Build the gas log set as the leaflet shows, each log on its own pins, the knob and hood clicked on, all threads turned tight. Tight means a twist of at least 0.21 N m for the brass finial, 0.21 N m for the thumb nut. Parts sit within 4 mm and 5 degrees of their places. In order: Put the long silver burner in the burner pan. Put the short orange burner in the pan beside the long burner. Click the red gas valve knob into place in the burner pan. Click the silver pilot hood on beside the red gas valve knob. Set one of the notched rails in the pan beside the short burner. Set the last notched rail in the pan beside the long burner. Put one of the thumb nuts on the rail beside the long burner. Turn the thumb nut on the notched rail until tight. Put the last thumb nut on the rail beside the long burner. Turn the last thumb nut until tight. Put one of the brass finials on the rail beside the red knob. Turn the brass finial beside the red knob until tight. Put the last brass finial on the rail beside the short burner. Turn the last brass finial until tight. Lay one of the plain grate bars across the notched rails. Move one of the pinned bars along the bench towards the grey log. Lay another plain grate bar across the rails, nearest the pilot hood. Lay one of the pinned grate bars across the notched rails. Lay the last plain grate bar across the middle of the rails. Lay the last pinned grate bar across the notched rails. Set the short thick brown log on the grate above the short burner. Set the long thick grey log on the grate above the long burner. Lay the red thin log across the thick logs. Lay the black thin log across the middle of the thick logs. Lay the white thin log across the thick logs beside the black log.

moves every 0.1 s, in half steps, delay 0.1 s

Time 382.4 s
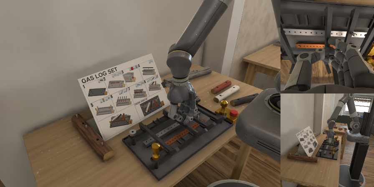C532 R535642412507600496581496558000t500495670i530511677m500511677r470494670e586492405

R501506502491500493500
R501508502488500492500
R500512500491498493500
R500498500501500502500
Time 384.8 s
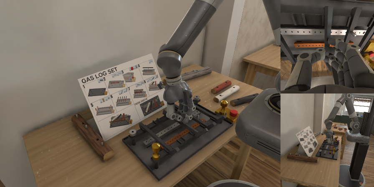C532 R535642412517598492581491558000t500496670i530511677m500512677r470494670e582495408

R502512506499500503500
R502516504
R501498502
R502498504
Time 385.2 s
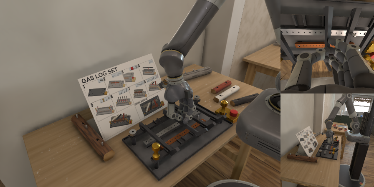C532 R535641413516598492581492558000t500496669i530511677m500512677r470494670e582494408

hold
hold
hold
hold
R503492503
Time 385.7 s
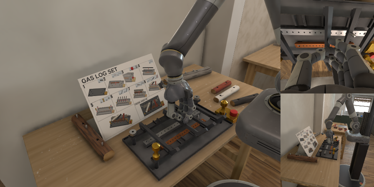C532 R535642413516598491581492558000t500496669i530511677m500512677r470494670e582494408

R503488503t500522486i500482491
R504488500509498505500t500513492i500489494m500488494r500507502
R504488498515496511500t500493502i500503499m500502499r500520507
R501490497517496515500t500479506i500513501m500511501r500528508
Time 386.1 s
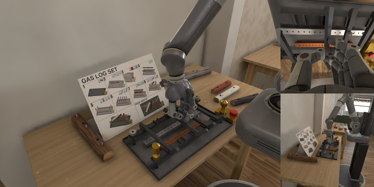C532 R536640413512599497581492558000t500496670i530509676m500513677r470501672e585492404

R502496495516498513500t500478506i500516502m500511501r500523506
R501500497509498507500i500512502r500514503
R499500498503498503500t500491502
hold
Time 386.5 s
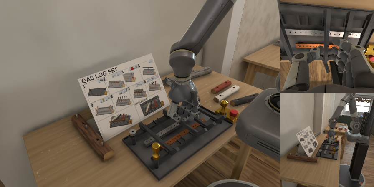C532 R536639412506600504580493559024t500476675i530523678m500523678r470523678e588490399

hold
hold
R501504502496502506500
R503508501490502513500
R504512500488500518500
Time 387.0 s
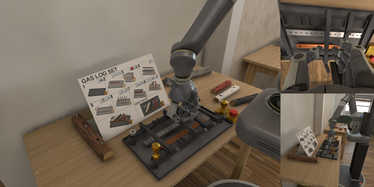C532 R535640412502600502581497559027t500474676i530524678m500524678r470524678e590489400

R502518499488500518500
R500522500
R499522503497502503500
R500514500
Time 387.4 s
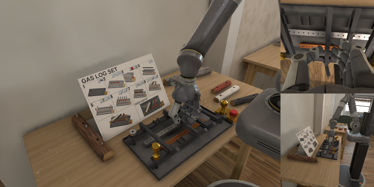C532 R536644412493600495581508558027t500474676i530524678m500524678r470524678e590491405

hold
hold
Rt500504500i500496500m500497500r500495500
Rt500505500i500495500m500496500
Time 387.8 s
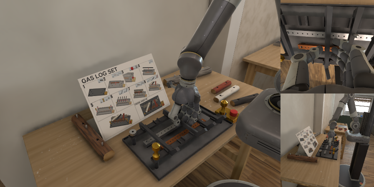C532 R536645412492600495581509558027t500474676i530524678m500524678r470524678e590491405

R500502500t500505500i500495500r500494500
Rt500505500i500495500m500496501r500494500
Rt500505500i500495500m500496501r500494500
Rt500505500i500495500m500495500r500494500
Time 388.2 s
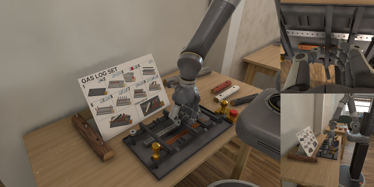C532 R536645412493600495581509558017t500479676i530518678m500520678r470518679e589491405

Rt500505500i500495500m500494500r500499500
Rt500499500i500500499m500494500r500500499
Rt500506498i500497499m500497499r500494498
Rt500516493i500491496m500492496r500488496
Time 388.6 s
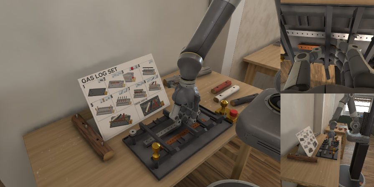C532 R536645412493600495581509558012t500481676i530517678m500516679r470517679e589491405

Rt500526487i500486495m500488494r500484494
Rt500528485i500486494m500486493r500484493
Ri500486494m500486494
Rr500483493
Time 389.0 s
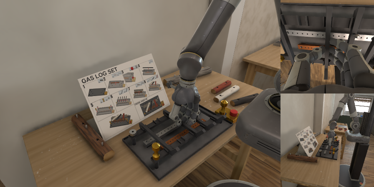C532 R536645412493600495581509558008t500484675i530515678m500515678r470515678e589491405

Rt500526487i500485494
hold
hold
R500498500503500497500
R499500498505500491500
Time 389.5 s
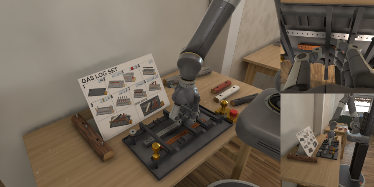C532 R536645412493600495581508558008t500484675i530514678m500515678r470515678e589491405

R497500499507500491500
R497500499507500491500
R499502498507500491500
R499502498507500491500
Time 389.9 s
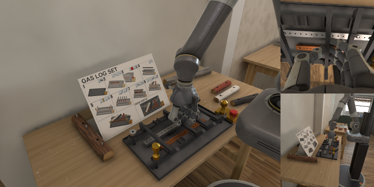C532 R535646412500600500581500558008t500484675i530515678m500515678r470515678e584492402

hold
Rt500520491i500489496m500489496r500488496
R501500502t500507498i500496499m500496499r500496499
R500498500t500499500i500501500m500501500r500501500
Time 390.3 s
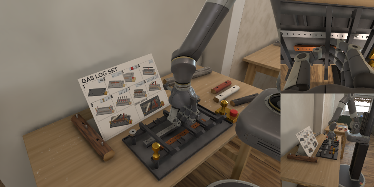C532 R535646412503600503581496558008t500484675i530515678m500515678r470515678e583492401

Rt500498500i500502500m500502500r500502500
Rt500497499i500503499m500503499r500503499
Rt500497499i500503499m500503499
Ri500502500r500502500
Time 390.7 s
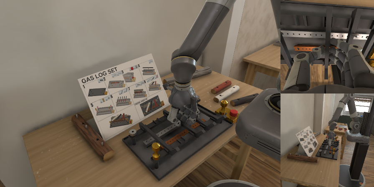C532 R535645412503600503581496558014t500481675i530517678m500518678r470518678e583492401

R501496502t500499500i500502500m500502500r500503500
R501480502t500499501
R505460507500496500500t500496501i500504501m500504501r500505500
R516440524499486503500t500496501
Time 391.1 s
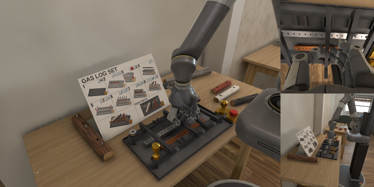C532 R535642412503600503581496559018t500479675i530520677m500520678r470520678e587490399

R528432542498474505500
R536452561496464506500t500497500i500502500r500501500
R538482571496456506500m500501500
R538496575496454506500t500499500
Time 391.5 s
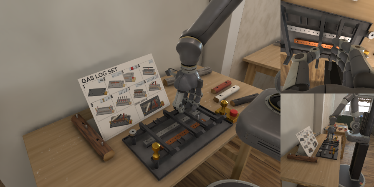C532 R542631423499600501566500575025t500475676i530523678m500523678r470524678e600486395

R536500576499452507500
R534502577499448509500
R530506578499448509500
R525508581502446510500
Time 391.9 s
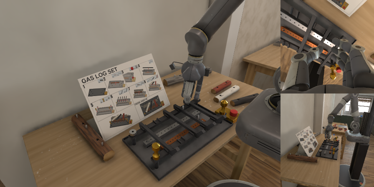C532 R548631438493600498538504593026t500474676i530524678m500524678r470524678e603486399

R522508584503442512500e521514561
R520510585504440514500
R512512592506436515500
R504512598507430517500
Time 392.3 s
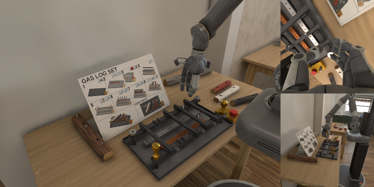C532 R554633459485599494488504599026t500474676i530524678m500524678r470524678e608491417

R495512604509426518500
R483514611513420521500
R471514612514416524500
R456514609517416525500
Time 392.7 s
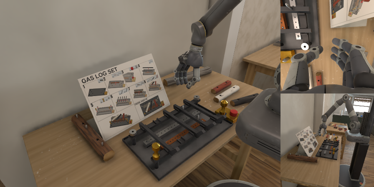C532 R551636482475596489435492575026t500474676i530524678m500524678r470524678e617504439

R444514605520418527500
R429514601522420528500e519602592
R417516597525422529500
R410516591527426528500
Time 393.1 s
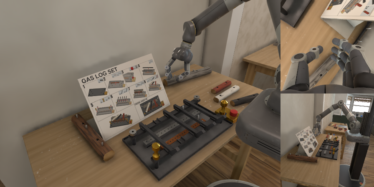C532 R537639506465592483407468520026t500474676i530524678m500524678r470524678e620527460

R404516581527430528500
R404516570526438526500
R406516561524446522500
R424512542520460518500
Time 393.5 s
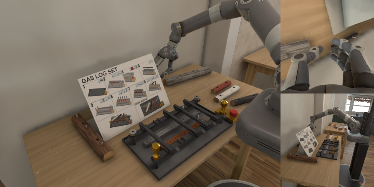C532 R517643523456588479419452466026t500474676i530524678m500524678r470524678e608551471

R450508525514476512500
R472500511508488508500
hold
hold
